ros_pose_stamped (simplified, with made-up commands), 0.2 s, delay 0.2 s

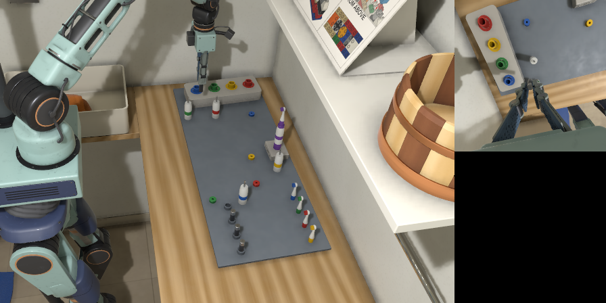R 486 380 164, -1 -1 -100, 1 -100 1, 13. Base. Camera 204 -951 1132, 20 69 -69, 97 -22 6
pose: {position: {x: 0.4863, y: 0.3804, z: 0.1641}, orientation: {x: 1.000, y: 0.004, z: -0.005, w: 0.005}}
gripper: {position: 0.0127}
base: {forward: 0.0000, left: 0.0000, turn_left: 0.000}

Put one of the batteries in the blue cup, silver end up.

pose: {position: {x: 0.4862, y: 0.4556, z: 0.1437}, orientation: {x: 1.000, y: 0.005, z: -0.003, w: 0.002}}
gripper: {position: 0.0087}
base: {forward: -0.0002, left: 0.0000, turn_left: 0.000}
